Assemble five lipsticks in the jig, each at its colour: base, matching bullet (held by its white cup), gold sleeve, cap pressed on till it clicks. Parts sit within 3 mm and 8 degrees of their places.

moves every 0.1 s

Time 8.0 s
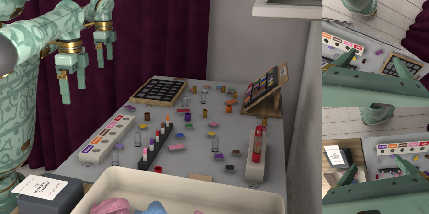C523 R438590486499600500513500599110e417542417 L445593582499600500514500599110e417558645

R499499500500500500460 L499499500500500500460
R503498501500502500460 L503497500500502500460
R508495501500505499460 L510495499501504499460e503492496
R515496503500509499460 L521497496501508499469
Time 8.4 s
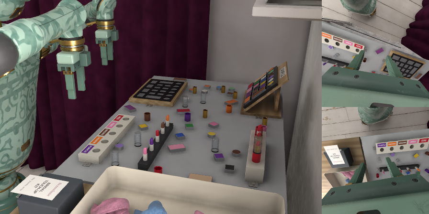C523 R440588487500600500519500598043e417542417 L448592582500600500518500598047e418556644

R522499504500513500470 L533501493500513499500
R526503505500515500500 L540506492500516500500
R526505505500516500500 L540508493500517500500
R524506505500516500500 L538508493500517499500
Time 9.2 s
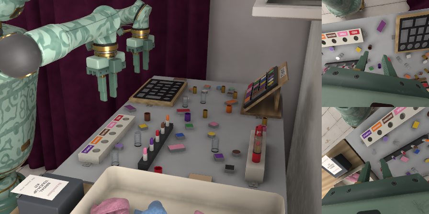C523 R461594491500600500560500580028e426545428 L480599575499600500560501580040e437561630

R514511503500510500500 L521513496501510499500
R506508501500505499500 L510508498500505499500
R501503500500502499500
hold
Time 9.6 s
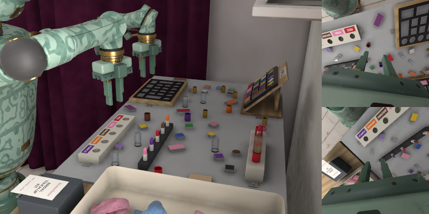C523 R465597492500600500568500574028e427547430 L486603574500600500567500574040e440565626

L499500500
hold
hold
hold
R498499500 L499498500
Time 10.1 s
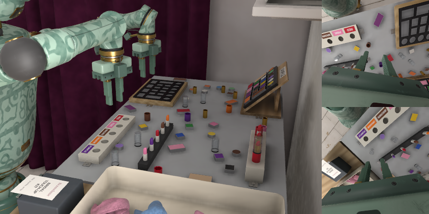C523 R465597492500600500567500574028e427547430 L486603574500600500567500574040e440565626

hold
R499499500 L499499500
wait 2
R500500500 L499501500
R500506500e501504500 L500506500e501503501
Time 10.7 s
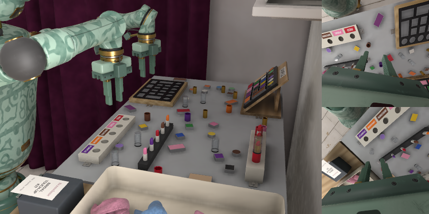C523 R465597492500600500567500574028e427547429 L486603574500600500567500574040e440565627

R500515500500500501500e504510498 L501515500e502507502
R502522500e505515497 L502522501500501501500e503512503
R501524500e506518496 L501524500e503515504
R499522500e506518496 L499522500500500500500e503515504
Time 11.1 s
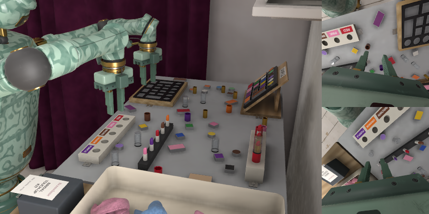C523 R466607492499600500567501574028e430553428 L487612574499600500568501573040e441570628

R499517500e505516496 L499517500e503514504
R499517500e506517496 L499516500e504515503
R499517500e506517496 L499517500e503516504
R498511500e504512497 L499511500e502512504
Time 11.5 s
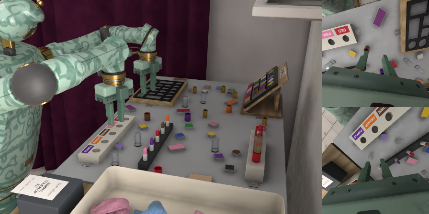C523 R466615492499600500567501574028e432561427 L487620574499600500568500574040e443577629

R497503501500500499500e502506498 L497502500500500499500e500506504
Le500501501
hold
hold
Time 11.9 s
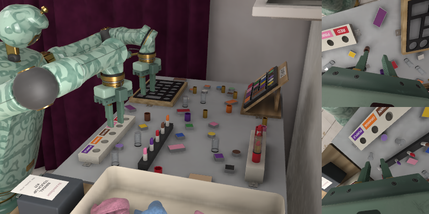C523 R465615492500600500567500574028e433562426 L486621574500600500568500574040e443578630

hold
R505498501500503500500 L507498499500502500500
R510495502501506500500 L514496496500506500500
R518499503501511500500 L526501493500511500500
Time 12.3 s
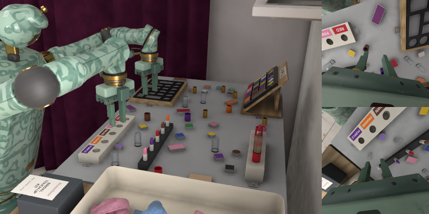C523 R467615492500600500571500571028e433562428 L489620573500600500571500571040e444578628

R524505504500514500500 L536508490500515500500
R526509505500516500500 L539512489500517500500
R525509505500516500500 L538513490500518500500
R523509505500516499500 L537513490501518499500
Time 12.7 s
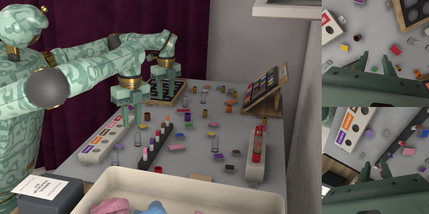C523 R478618494499600500585501552028e437565434 L506625569499600499586501551040e454583616

R522510505500516499500 L536514490501518499500
R523513504500516499500 L537516490500517499500
R523514504500514499500 L534518491500515499500
R517513504500511499500 L522517494501511499500
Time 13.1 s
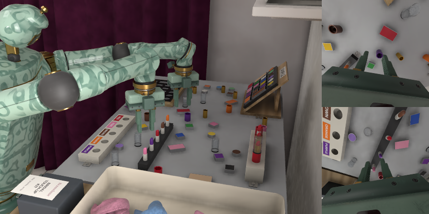C523 R489624496500600500595500531028e441569441 L522632564499600499596502528040e461589601

R509511502500508499500 L510514497501506499500
R503506501500504500500 L503507499
hold
R499500500
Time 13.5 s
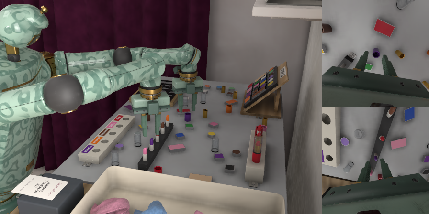C523 R492627497500600500597500523028e443572443 L524636564499600500597501523040e462591597

hold
hold
L501502500
L502505500
L501508499
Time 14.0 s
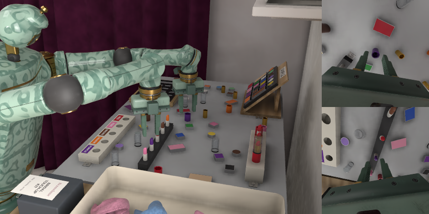C523 R491627497500600500597500523028e442572443 L525638564499600500597501523040e462592597

L500509499
L499509500
L499507500
L499505500
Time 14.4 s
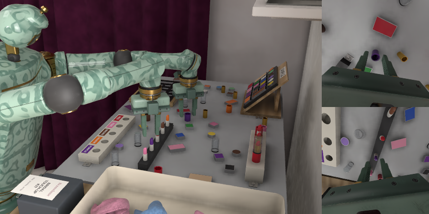C523 R491627497500600500597500524028e442572443 L525642563499600500597501523040e462594597

L500502500
hold
L499499500
L499499500500501499477
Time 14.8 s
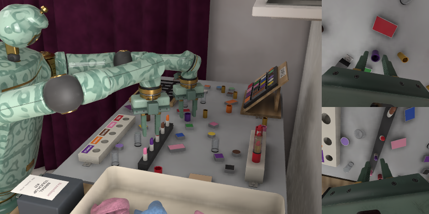C523 R491627497500600500597500524028e442572443 L525642563499600500597501523040e462595597

hold
L499499500500500500500
hold
L499498500
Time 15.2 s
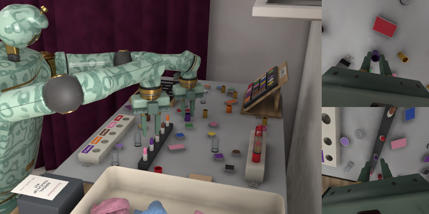C523 R491627497500600500597500524028e442572443 L525642563500600500597500523023e462595597

L500493500
L500488500
L499484500
L499483500
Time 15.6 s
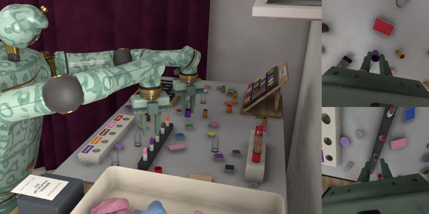C523 R491627497500600500597500524028e442572443 L525637563500600500597500522023e462593597

L499487500
L499492500
hold
hold
hold
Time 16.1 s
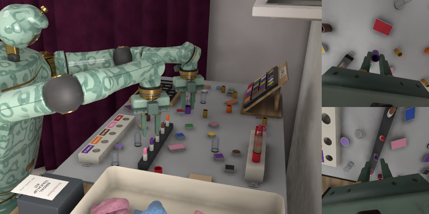C523 R491627497500600500597500524028e442572443 L525634563500600500597500522023e462591596

L493494498
L484490496
L470490492
L456494489499500501500
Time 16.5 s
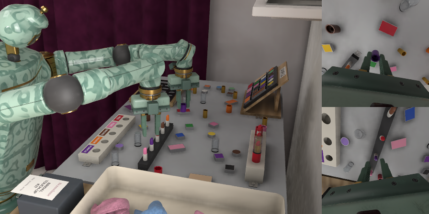C523 R491627497500600500597500524028e442572443 L518631561501600500597499522023e461589603

L447497487
L445498487
L446499484
L447499481
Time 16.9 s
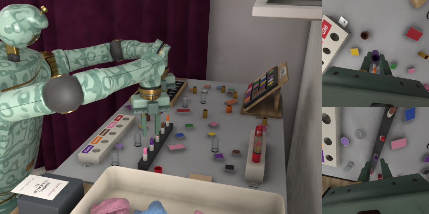C523 R491627497500600500597500524028e442572443 L495630556501600500597499522023e455587614

L449499476
L452499472
L455499466499500501500
L457498462
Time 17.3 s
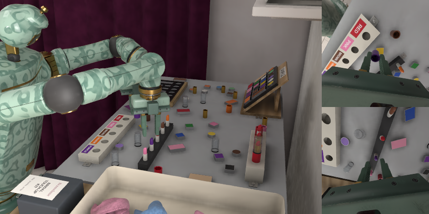C523 R491627497500600500597500524028e442572443 L474630544500600500597500523023e456582613

R499499500500497500500 L462498458
R499499500500494500500 L467498455
R500499500500492499500 L471499451
R500498500500492499500 L475499450
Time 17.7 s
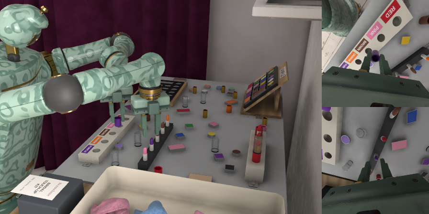C523 R491627497500600500595500531028e442571443 L460629525500600500597500523023e460577596

R499498500500490500500 L478499448
R499498500500488500500 L480499447499500499500
R500498500500485500500 L482502449e500501448
R500498500500484500500 L483505454
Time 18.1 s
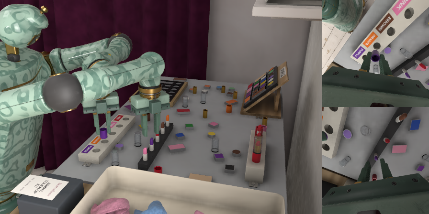C523 R491626497500600500588500548028e442571443 L451629502500600501597500523023e461574573

R500501500500488500500 L488509469
R499502500500493500500 L494510485
R499502501500496500500 L498507494
hold
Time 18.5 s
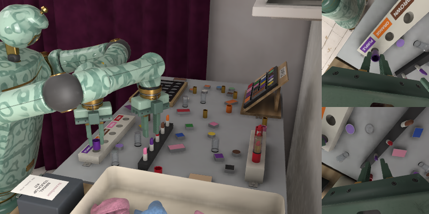C523 R492627497500600500580500559028e442571443 L448633494500600500597500523023e461577564

hold
hold
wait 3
R499503502 L499500501
R500508503 L498500502
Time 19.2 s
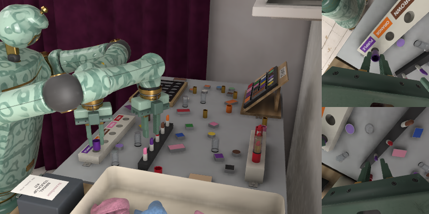C523 R492628497500600500580500559028e442571443 L448633494500600500597500523023e461577564

R500514502 L498501502
R500517501 L498501502
R500517500 L499502501
R500514500 L499502501
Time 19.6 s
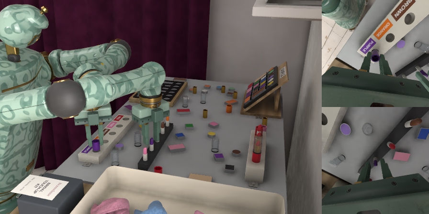C523 R492635498500600500580500559028e444575443 L447634494500600500597500523023e461577565

R499509500
R499504500500500500481 L499501500
R499501500 L499503500
L500505500
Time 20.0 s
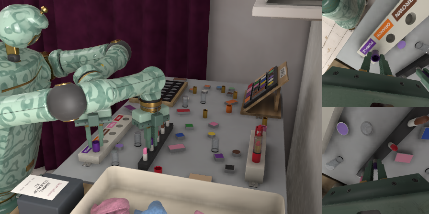C523 R492638498500600500581500559012e444577443 L447635494500600500597500523023e461578565

L500504500
hold
hold
hold
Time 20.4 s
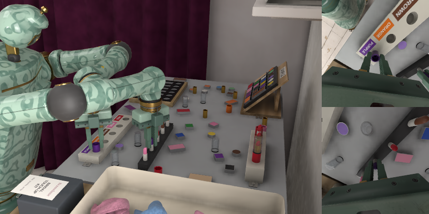C523 R492638498500600500580500559012e444577443 L447636494500600500597500523023e462579565

R499499500 L499504500
R499497500 L499509500
R500493500
R499488500 L499501501500500500511
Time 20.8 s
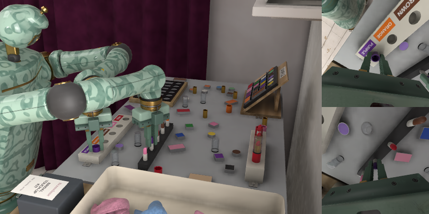C523 R492636498500600500580500559012e444576443 L447639494500600500597500523023e462580565

R499485501
R500485501 L500500500
R500488500
R499492500
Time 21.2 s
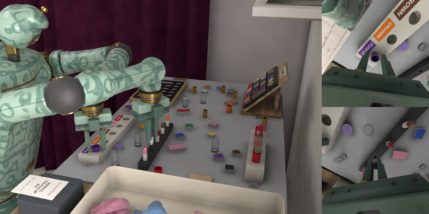C523 R492630498500600500580500559012e443573444 L447639494500600500597500523034e462580565

R499496500 L499499500
hold
hold
L499491500
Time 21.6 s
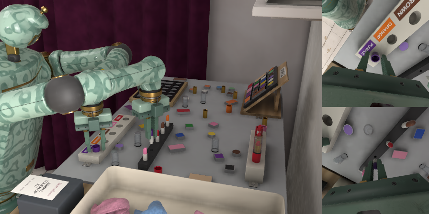C523 R492630498500600500580500559012e443572444 L447638494499600500597501523034e462580565

L499483503
L497481516501501500500
L494482531501503500500
L494486544501504501500
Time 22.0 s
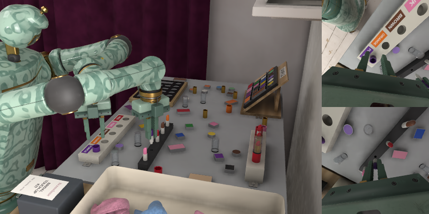C523 R492630498500600500580500559012e443572444 L446631504500600500598500520034e461574571

L496492552502504501500e500497547
L504495554503504501500e498502550
R499499500 L514495553504505501500
R498497500500501500500 L522495551504505501500
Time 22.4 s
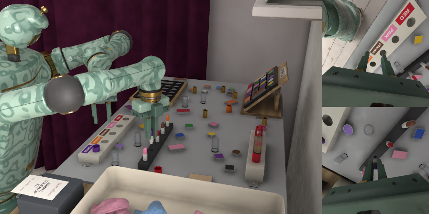C523 R492630498500600500581500559012e443572444 L450628527499600504599500513034e460574593

R497493500500502500500 L527495548503505501500
R492490499500503500500 L530495547503506501500
R486487499500504500500 L533496546504506500500
R479487499500507500500 L535496543504505500500e488509530
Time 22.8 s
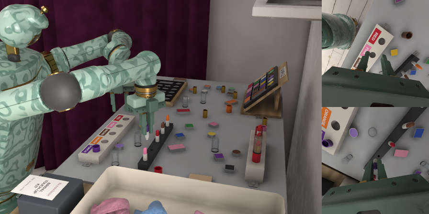C523 R487625498500600500584500555012e442570441 L464626547499600507600500505034e455577612

R473487498500509500500 L536496542504505500500e489511526
R471488497500509500500 L538496543503505500500
R471491498500509501500 L538496541503505500500
R474495498500507501500 L538497541503504499500
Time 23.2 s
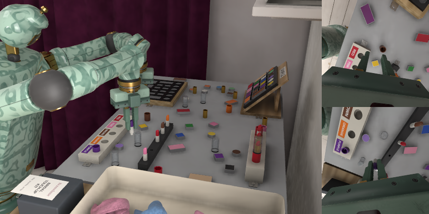C523 R475621497500600500590500543012e438566434 L480625564499599511600501497034e450581622

R479499499500505500500 L535500538503504499500
R487502499500504500500 L526504528
R493504500 L516508517502502499500
R497503500500501501500 L507506508
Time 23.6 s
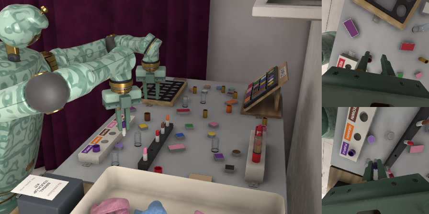C523 R470622496500600500592500539012e437566431 L490627575500599513600501493034e449585625

hold
hold
L500499500500500500500
hold
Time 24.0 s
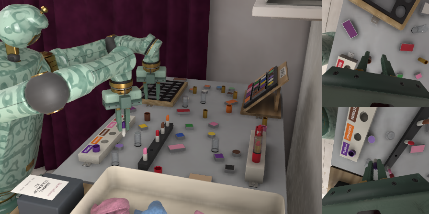C523 R470622496500600500592500538012e437567431 L490627575501599513600500493034e449585625

hold
hold
B500504494
B500512483
B501521472
